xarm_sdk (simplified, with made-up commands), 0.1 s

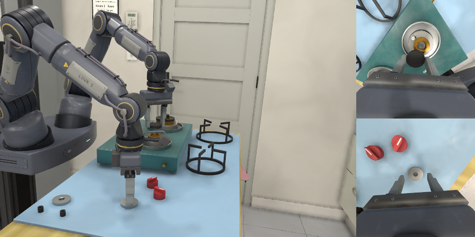R 524 -356 905, 0 0 -100, 37 -93 0, 62. L 494 -23 1003, -1 1 -100, -74 -67 0, 50. Base. Camera 763 -989 1274, -18 95 -24, 98 20 5
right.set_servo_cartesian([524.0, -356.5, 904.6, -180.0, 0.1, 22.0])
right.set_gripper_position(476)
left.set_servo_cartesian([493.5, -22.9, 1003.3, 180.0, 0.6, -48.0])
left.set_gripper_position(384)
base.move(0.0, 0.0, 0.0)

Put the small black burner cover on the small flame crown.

right.set_servo_cartesian([523.9, -356.1, 904.9, -180.0, 0.1, 22.0])
left.set_servo_cartesian([500.4, -48.3, 993.5, 180.0, 0.3, -48.0])
left.set_gripper_position(308)
